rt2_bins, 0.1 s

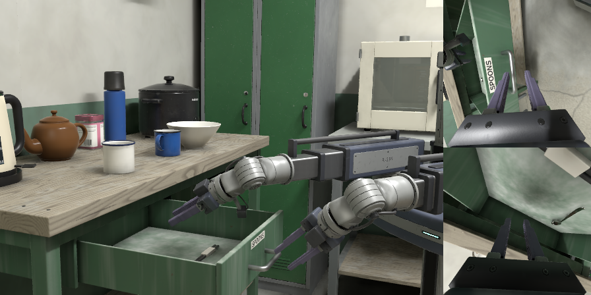R 710 -202 752, 58 -60 -55, 51 80 -33, 28. L 537 67 720, 32 -65 -68, -49 50 -71, 34. Camera 1054 988 1122, -36 -92 -15, -93 36 1

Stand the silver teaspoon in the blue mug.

0 137 143 122 142 128 132 167 126 130 130 125 128 127 148
